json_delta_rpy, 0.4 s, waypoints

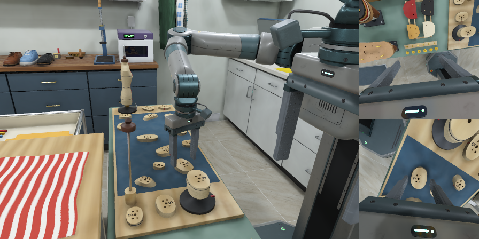R 524 -107 49, 0 0 -100, 94 35 0, 72. L 474 352 299, 0 0 -100, 0 -100 0, 128. Base. Camera 741 579 509, -25 -88 -40, -96 26 3

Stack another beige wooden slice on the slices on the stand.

{"right": {"position": {"x": 0.4, "y": 0.0, "z": -23.0}, "rotation": {"roll": -0.1, "pitch": 0.0, "yaw": -0.2}}, "left": {"position": {"x": -0.1, "y": -0.2, "z": -1.0}}, "base": {"forward": 0.0, "left": -0.1, "turn_left": 0.0}}
